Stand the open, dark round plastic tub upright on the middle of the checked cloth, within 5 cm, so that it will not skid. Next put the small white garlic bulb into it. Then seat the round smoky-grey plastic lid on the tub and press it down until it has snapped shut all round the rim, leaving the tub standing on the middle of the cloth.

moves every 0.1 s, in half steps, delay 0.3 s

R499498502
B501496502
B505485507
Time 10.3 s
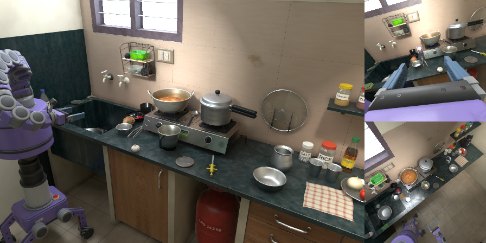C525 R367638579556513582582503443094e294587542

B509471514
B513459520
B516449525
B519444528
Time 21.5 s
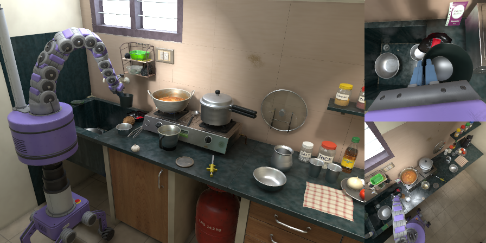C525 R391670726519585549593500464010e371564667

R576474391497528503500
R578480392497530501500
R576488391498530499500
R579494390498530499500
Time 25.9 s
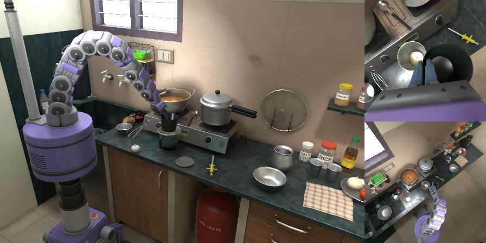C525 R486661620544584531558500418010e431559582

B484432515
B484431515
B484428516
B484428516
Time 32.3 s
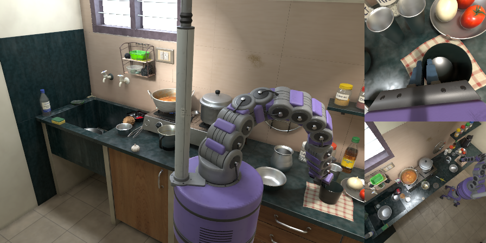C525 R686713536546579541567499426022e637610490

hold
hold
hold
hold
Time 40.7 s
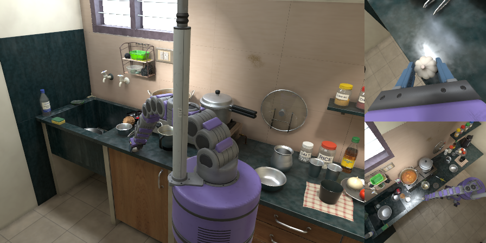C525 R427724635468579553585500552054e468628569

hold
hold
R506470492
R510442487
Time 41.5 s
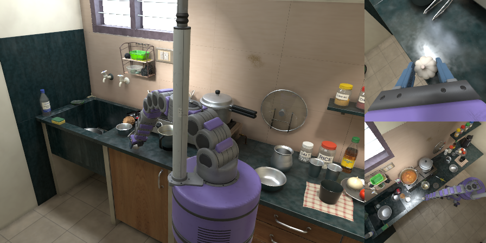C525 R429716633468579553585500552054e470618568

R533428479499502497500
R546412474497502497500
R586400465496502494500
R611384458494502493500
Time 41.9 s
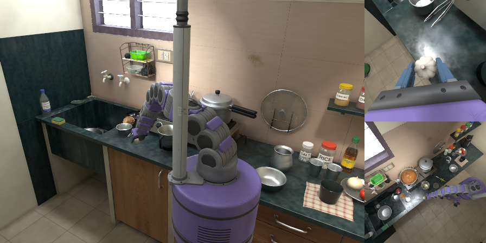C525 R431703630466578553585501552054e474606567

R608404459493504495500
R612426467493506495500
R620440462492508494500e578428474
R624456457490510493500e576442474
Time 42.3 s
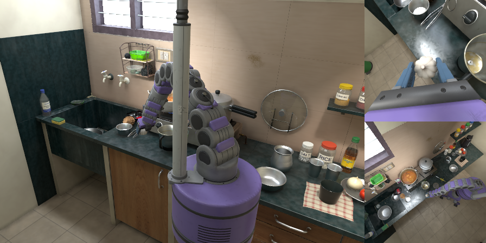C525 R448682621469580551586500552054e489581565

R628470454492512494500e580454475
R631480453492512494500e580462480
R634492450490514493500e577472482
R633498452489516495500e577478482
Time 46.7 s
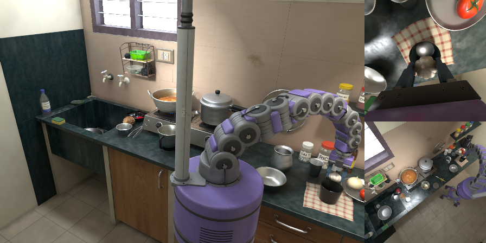C525 R692695525500600500580500440054e649593510

R496496500
hold
hold
R497520497
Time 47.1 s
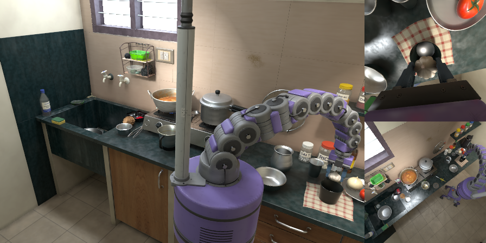C525 R692695526500600500580500440054e649593510

R497542497
R496552498
R498546499
R496546498
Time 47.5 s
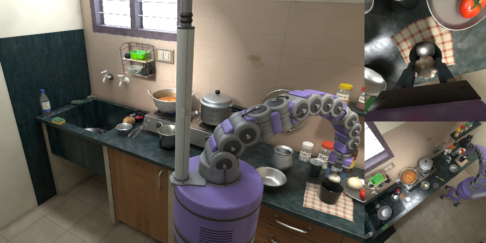C525 R691700526499600500580500440054e650597510

R496546498
R498542499
R499536497
R496528498
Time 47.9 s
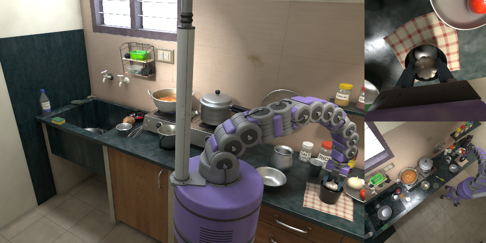C525 R691711526499600500580500440054e652606510

R496522498
R497518497
R499514497500500500510
R498506499500500500504
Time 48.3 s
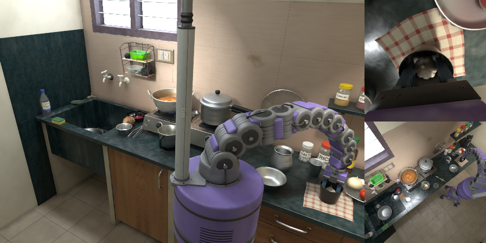C525 R691718526500600500580500440054e653612510

hold
hold
R498498499
hold
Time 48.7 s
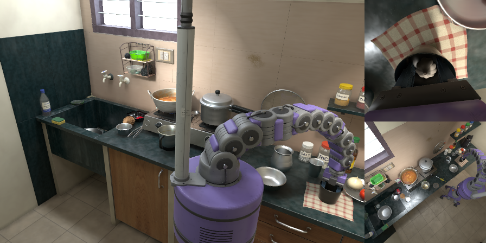C525 R691720525500600500580500440056e653614510

R498498499500500500497
hold
R498494499
hold
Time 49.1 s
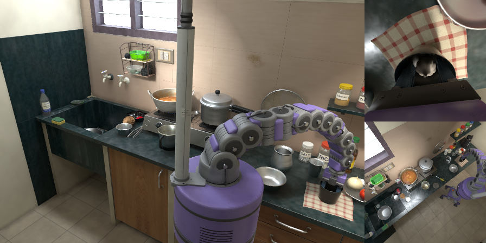C525 R691721526500600500580500440053e653614510

hold
hold
R499470497
R499440497
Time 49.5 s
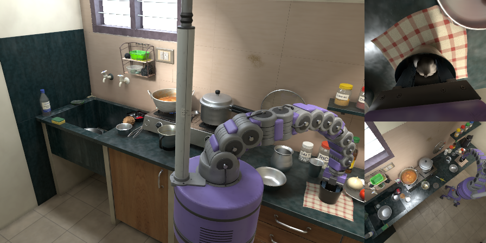C525 R691720526499600500580500440053e653614510

R498418499
R494412500500500500503
R481414505503498499500
R461424514508494497511
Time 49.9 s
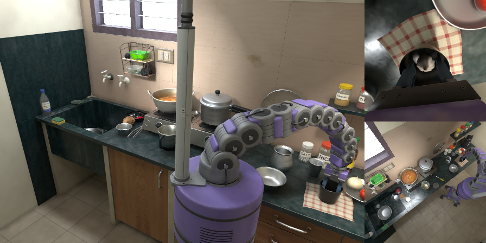C525 R691710525500600500580500440053e652604510

R432436532513488495500
R404452542516486492513
R398460542519486491500e423442528
R403462539520486489500e420452529
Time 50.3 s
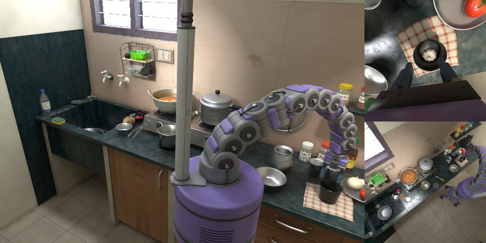C525 R684694529504600506582501443067e643586513

R402464537517484490511e431454519
R389464547516482492500e437452506
R386466550516480492508e445458492
R382470548514478493500e455468479
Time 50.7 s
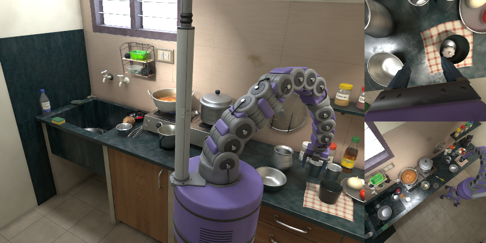C525 R662687539511597521588501453086e627573517

R379478551508476497500e460480481
R378486553503476499500e459490500
R373492555500472500500e455496524
R375496556499470502500
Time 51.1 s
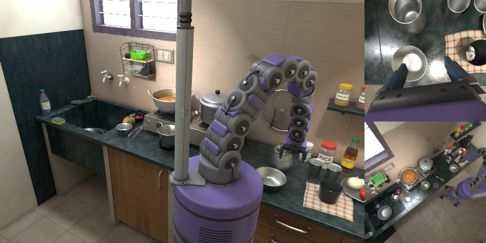C525 R638681550512594533595499467094e616566512

R376498556498470504500
R379498560499470502500
R379498562499468502500
R379498560499468502500
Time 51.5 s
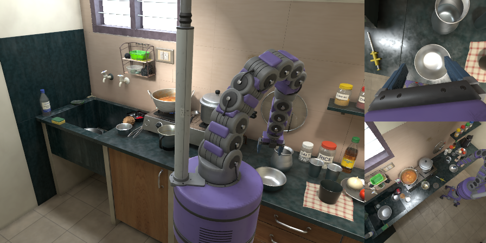C525 R614680560506594534599499485094e609565516

R381498556500468500500
R376498552500466500500
R376498543500466500500
R372500535501468503500
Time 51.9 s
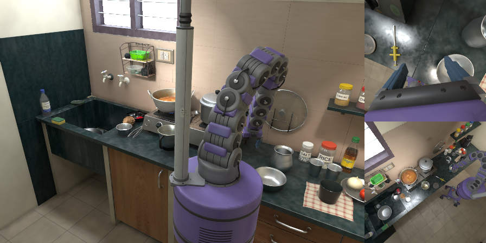C525 R586680575497594534599499511094e592565534

R373512529497468501500
R379530525493470497500
R383550525488472493500
R395564523485474489500
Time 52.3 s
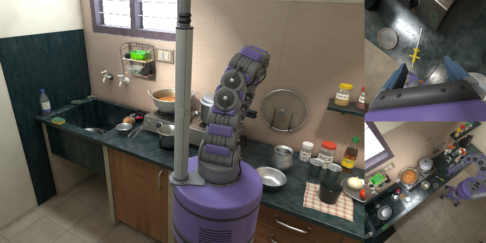C525 R559681584489595530594500535094e574566547

R401576519483476489500
R407582519481478488500
R414582518481480488500e348584551
R421578512482480490500e381586535
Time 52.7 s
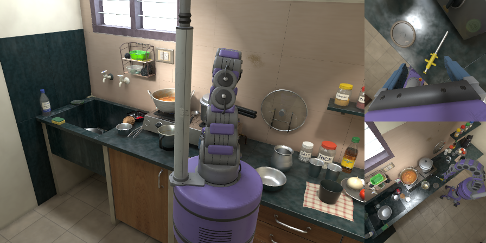C525 R536695589491598517585499553094e542575565

R441562510486486492500
R465540507492492494500e451550512
R481522503496494498500e481530509
R494508500
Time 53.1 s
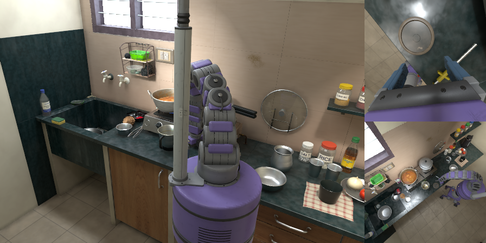C525 R519712592499600502577499564094e513592572

R502500496
hold
hold
hold
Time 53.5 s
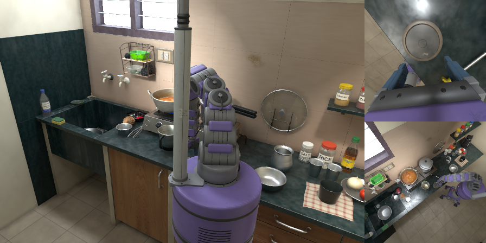C525 R516715593500600500575500566094e511596573

hold
R506498496
hold
hold
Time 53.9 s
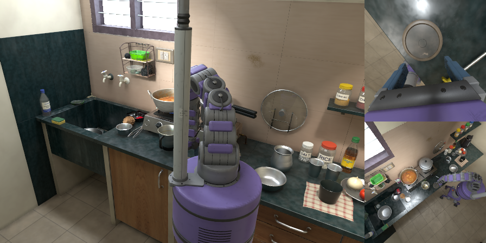C525 R516715593500600500575500566094e511596573

hold
R504522495
R508546492
R508550492500498500500
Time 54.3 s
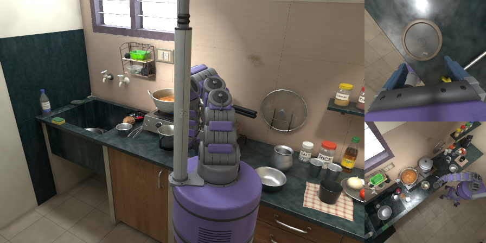C525 R517715593500600500575500566094e511596573

R504540495
R501526498
R498514504
R494502508
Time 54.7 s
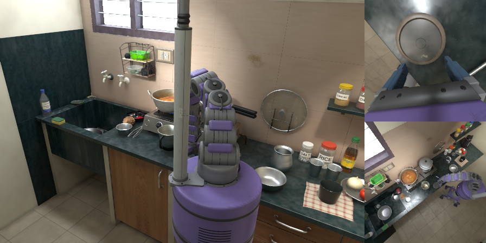C525 R518725592500600500575500567094e513605576

R492498510
hold
R500496500
hold
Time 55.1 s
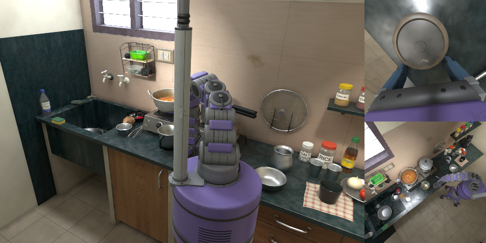C525 R517728593500600500575500567094e513607576

R501496498500500500495
hold
hold
R502498496
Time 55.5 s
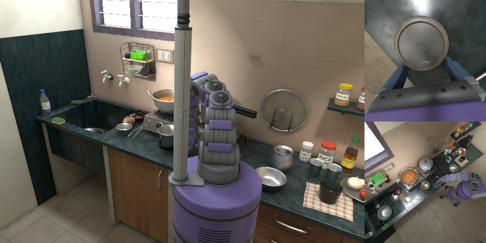C525 R516727594500600500575500567094e512607576

hold
hold
hold
R501498498
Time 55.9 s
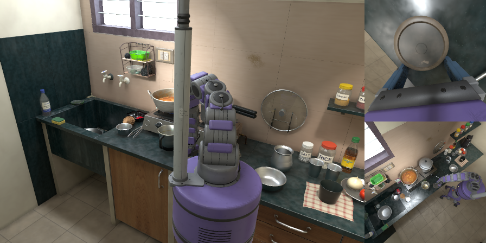C525 R516728594500600500575500567093e512607576

hold
hold
hold
R502472496
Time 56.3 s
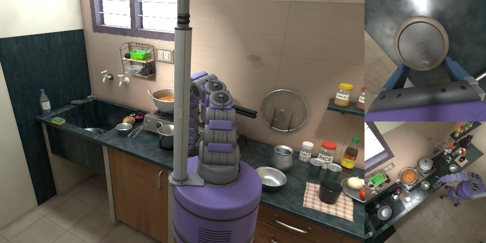C525 R516728594500600500575500567093e512607576

R503448497
R506434496500502500500
R511432494
R522430490498504499500
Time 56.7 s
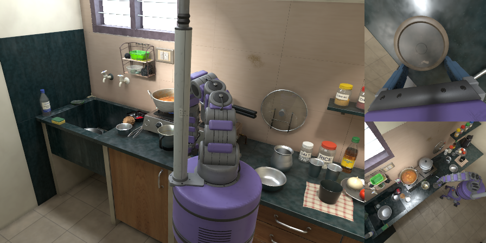C525 R516722594500600501575500567093e512602575

R535432484498508499500
R557432478500516500500
R575430471500520500500
R591436460498522499500
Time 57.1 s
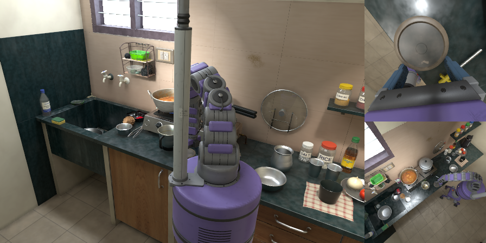C525 R520708591500600500577500564093e514589571

R599442461499524497500
R604450459499528497500
R609456457499530497500
R612468456498530499500
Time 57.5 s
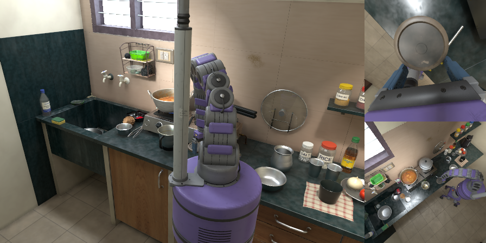C525 R538695584499600501586500551093e528576566

R614480457498532499500
R614490455499534497500
R615496453499536497500
R612498452501536498500
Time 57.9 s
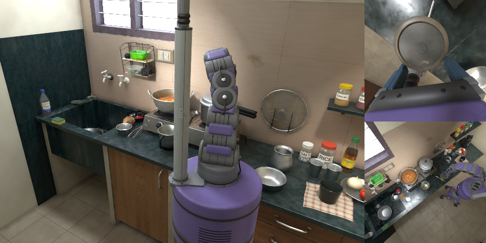C525 R558689577499600500594501534093e542570562

R612498452501534498500
R612498450499534497500
R611498449499534497500
R611498449501534498500
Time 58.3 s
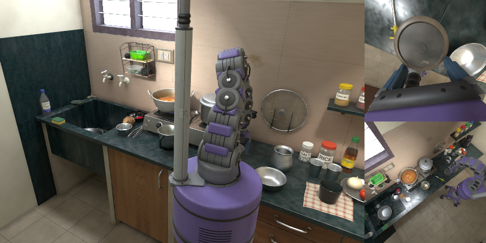C525 R584688566499600500600501505093e568569555

R611498449500532500500
R609500448500530500500
R607502452501530498500
R609506453501528498500
